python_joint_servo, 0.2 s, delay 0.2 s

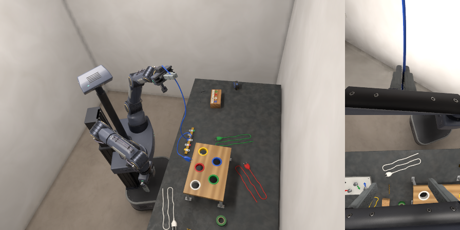R joints 37 -15 -4 92 -16 89 -27, 224 -479 1186, 0 0 -100, 26 97 0, 110. L joints -57 38 9 31 -43 14 22, 446 -225 1686, 60 -68 42, 75 66 0, 4. Torso joints 537. Camera 518 -1100 2440, -9 65 -76, 99 -5 -15
right.servo_j([0.644, -0.253, -0.067, 1.597, -0.280, 1.559, -0.478])
right.gripper.move(0.110)
left.servo_j([-0.990, 0.660, 0.155, 0.545, -0.754, 0.253, 0.378])
left.gripper.move(0.004)
torso.move(0.537)

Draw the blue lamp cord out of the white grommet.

right.servo_j([0.644, -0.252, -0.068, 1.596, -0.280, 1.559, -0.479])
left.servo_j([-0.877, 0.638, 0.086, 0.588, -0.758, 0.195, 0.399])
left.gripper.move(0.000)
